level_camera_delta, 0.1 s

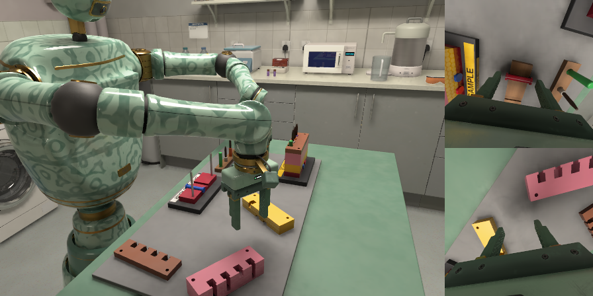R 46 393 546, 0 100 0, -84 -1 -54, 62. L 83 431 896, 0 100 0, -92 0 39, 72. Base. Camera 468, -1 39 92, 100 3 0

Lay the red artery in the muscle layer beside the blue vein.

R500500500 L500507499500500500500
